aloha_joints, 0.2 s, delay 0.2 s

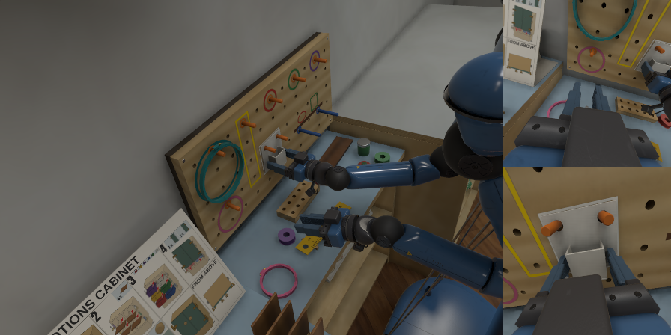R joints -35 13 81 -85 -36 84, 660 32 208, 100 -2 1, -2 -100 -1, 71. L joints 5 -35 138 -7 -26 8, 432 257 228, 96 14 -24, 14 -99 0, 25. Torso joints 664. Base. Camera 37 819 1016, 53 -56 -64, -80 -57 -17
[0.081, -0.619, 2.401, -0.131, -0.458, 0.132, 0.26, -0.614, 0.226, 1.411, -1.491, -0.635, 1.473, 0.75, 0.664, 0.000, 0.000, 0.000]

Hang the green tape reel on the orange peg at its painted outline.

[0.081, -0.619, 2.402, -0.131, -0.458, 0.132, 0.26, -0.620, 0.211, 1.431, -1.484, -0.641, 1.464, 0.75, 0.664, 0.000, 0.000, 0.000]
